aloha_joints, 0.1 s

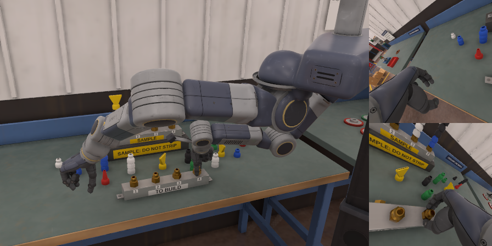R joints -35 35 -26 66 -23 -111 103, 446 42 908, 1 -2 -100, 58 -81 2, 26, tips 15 25 125, 24 66 125, 7 67 126, -10 42 56, -22 42 51. L joints 68 99 -124 83 69 -29 56, 538 461 993, 0 0 -100, -94 -34 0, 38, tips 15 -20 124, 23 -74 125, 6 -73 125, -10 -40 66, -21 -39 60. Torso joints 685. Base. Camera -221 866 1555, 61 -68 -40, -74 -67 2
[1.183, 1.729, -2.163, 1.450, 1.206, -0.507, 0.972, 0.40, 0.015, -0.020, 0.124, 0.023, -0.074, 0.125, 0.006, -0.073, 0.125, -0.010, -0.040, 0.066, -0.021, -0.039, 0.060, -0.608, 0.617, -0.457, 1.157, -0.395, -1.938, 1.804, 0.27, 0.015, 0.025, 0.125, 0.024, 0.066, 0.125, 0.007, 0.067, 0.126, -0.010, 0.042, 0.056, -0.022, 0.042, 0.051, 0.685, 0.000, 0.000, 0.000]

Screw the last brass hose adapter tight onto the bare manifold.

[1.183, 1.729, -2.163, 1.450, 1.206, -0.507, 0.972, 0.40, 0.016, -0.020, 0.124, 0.023, -0.074, 0.125, 0.006, -0.073, 0.125, -0.010, -0.040, 0.066, -0.021, -0.039, 0.060, -0.600, 0.609, -0.466, 1.173, -0.398, -1.930, 1.780, 0.33, 0.015, 0.022, 0.125, 0.024, 0.070, 0.125, 0.007, 0.071, 0.126, -0.011, 0.043, 0.056, -0.022, 0.042, 0.051, 0.685, 0.000, 0.000, 0.000]
